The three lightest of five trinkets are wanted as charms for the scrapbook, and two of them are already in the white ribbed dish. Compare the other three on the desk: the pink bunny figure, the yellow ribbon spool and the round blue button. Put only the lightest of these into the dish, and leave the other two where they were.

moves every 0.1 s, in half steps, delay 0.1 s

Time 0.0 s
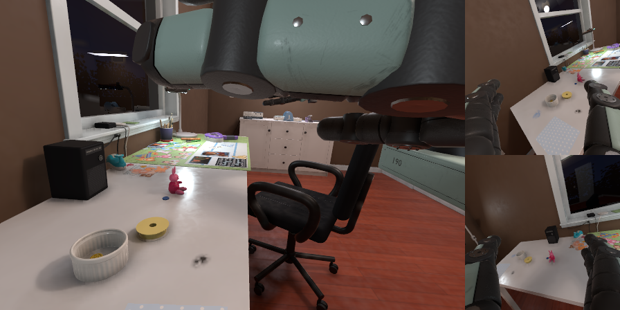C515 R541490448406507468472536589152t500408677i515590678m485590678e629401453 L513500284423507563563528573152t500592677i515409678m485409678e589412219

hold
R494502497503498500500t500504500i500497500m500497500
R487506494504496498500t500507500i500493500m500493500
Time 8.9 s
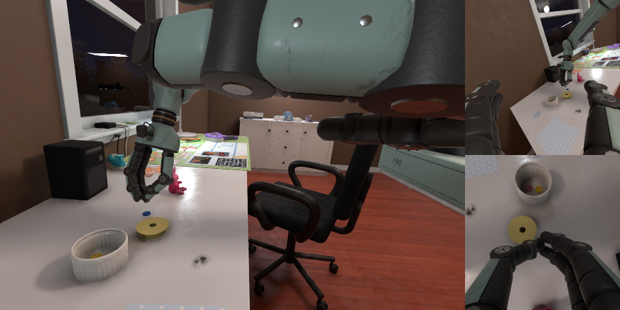C515 R450558370481590460406495534000t500493675i515505677m485505677e542455392 L513500284423507563563528573152t500592677i515409678m485409678e589412219

R505474483469516507500
R505476486471514506500t500501500i500499500m500499500
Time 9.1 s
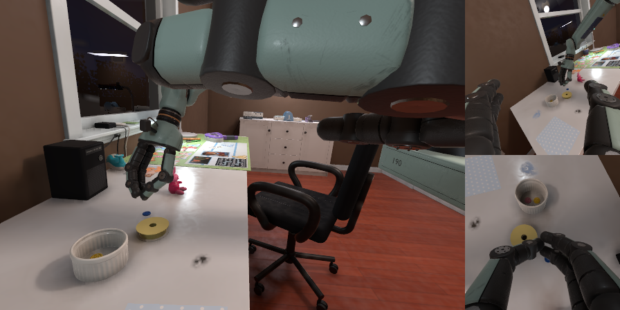C515 R450555368476584452409497540000t500492676i515505677m485505677e543452397 L513500284423507563563528573152t500592677i515409678m485409678e589412219

R504484490479510503500
R500492494487506502500
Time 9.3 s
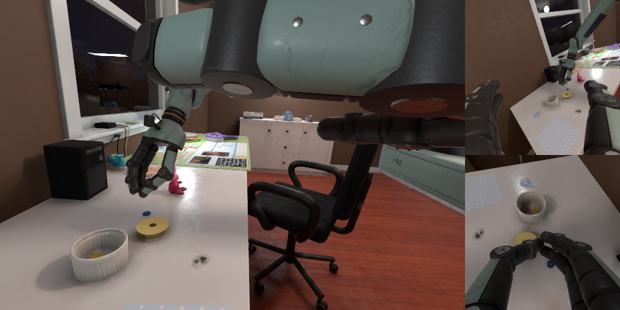C515 R450553367473580446410499544000t500492676i515505678m485505678e544450400 L513500284423507563563528573152t500592677i515409678m485409678e589412219

R501496496
R501498499497502500500
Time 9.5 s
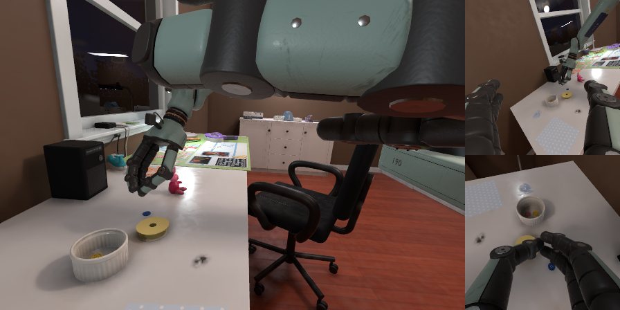C515 R450553366472578444411500545000t500492676i515505678m485505678e544450402 L513500284423507563563528573152t500592677i515409678m485409678e589412219

hold
hold
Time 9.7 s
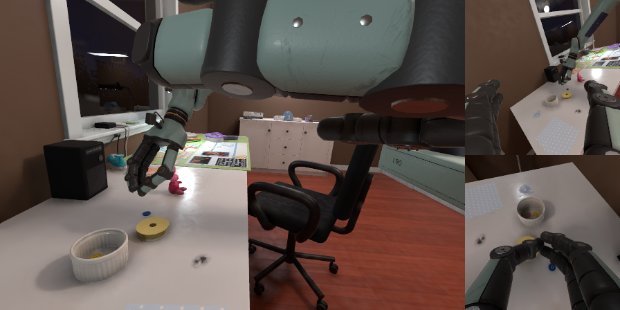C515 R450553366471578444411500546000t500492676i515505678m485505678e544449402 L513500284423507563563528573152t500592677i515409678m485409678e589412219

hold
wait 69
Re498500487
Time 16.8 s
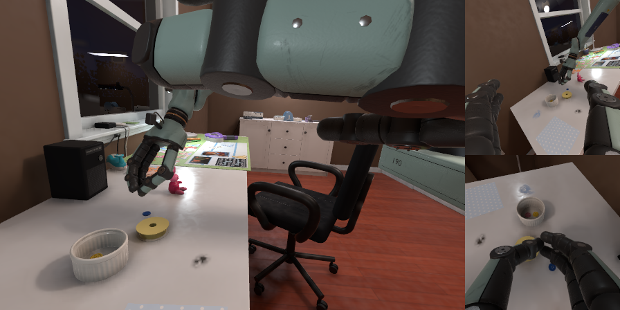C515 R450553366471578444411500546000t500492676i515505678m485505678e544449402 L513500284423507563563528573152t500592677i515409678m485409678e589412219

hold
Re497500479
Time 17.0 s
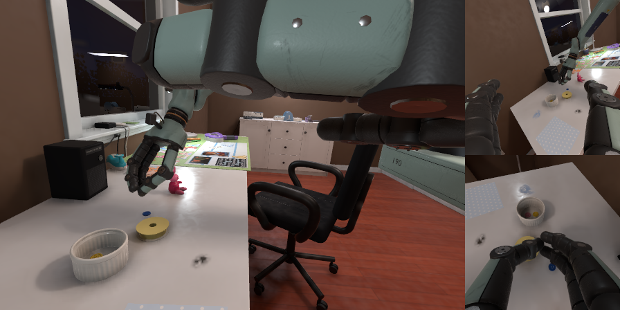C515 R450553366471578444411500546000t500492676i515505678m485505678e544449400 L513500284423507563563528573152t500592677i515409678m485409678e589412219

R500502503500498500500t500501500i500500499m500500499
R499504504500496500500t500495500i500506500m500506500
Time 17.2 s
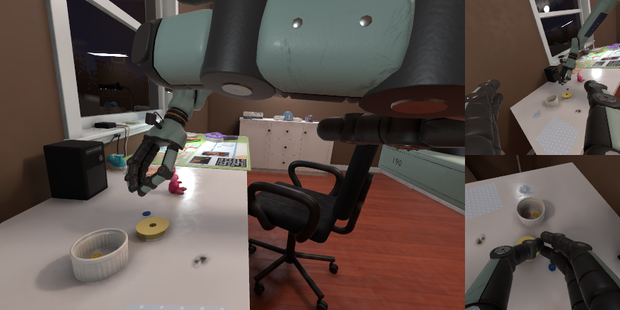C515 R450553366471578444411500546000t500492676i515505678m485505678e544450398 L513500284423507563563528573152t500592677i515409678m485409678e589412219

R496510513500492500500t500487501i500514501m500514501
R496516523503486500500t500484501i500517501m500517501
